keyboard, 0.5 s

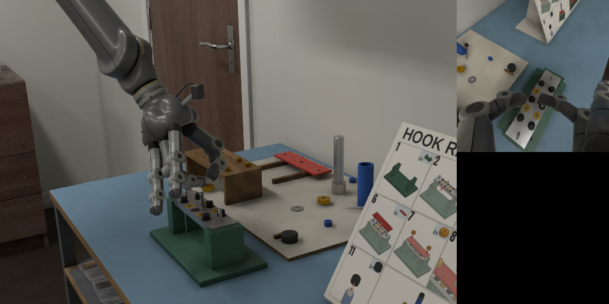R -55 404 1091, 52 78 -33, -54 0 -84, 20, tips 0 -23 158, 30 121 160, 0 20 160, -30 118 162. Base. Camera 540, -2 31 95, 100 5 0

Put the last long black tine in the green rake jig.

> d41 r6 w21 i2 q1 j5 x1 index 0 2 -2 ring 0 3 -3
